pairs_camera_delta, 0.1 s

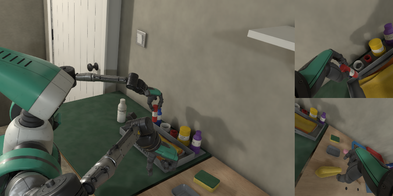R 44 239 952, -11 89 44, 90 -10 42, 38, tips 15 10 124, 15 83 125, 6 43 75, -10 40 66, -21 39 59. L 45 49 1493, 10 82 56, -84 37 -39, 18, tips 15 -27 124, 24 -58 125, 7 -62 126, -11 -42 56, -22 -42 51. Base. Camera 850, 11 -89 -44

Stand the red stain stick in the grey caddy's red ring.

R: position x=+0 y=+0 z=+0 grip=-1 thumb thumb_x=+0 thumb_y=+1 thumb_z=+0 middle middle_x=+0 middle_y=+0 middle_z=+0 ring ring_x=+0 ring_y=+0 ring_z=+0 little little_x=+0 little_y=+0 little_z=+0 | L: position x=+37 y=+21 z=-30 rotation rx=-0.7 ry=+4.3 rz=+1.9 grip=-15 thumb thumb_x=+0 thumb_y=-18 thumb_z=-5 index index_x=-1 index_y=+6 index_z=-2 middle middle_x=-1 middle_y=+10 middle_z=-4 ring ring_x=+0 ring_y=+0 ring_z=+0 little little_x=+0 little_y=+0 little_z=+0 | base forward=+0 left=+0 turn_left=+0.0
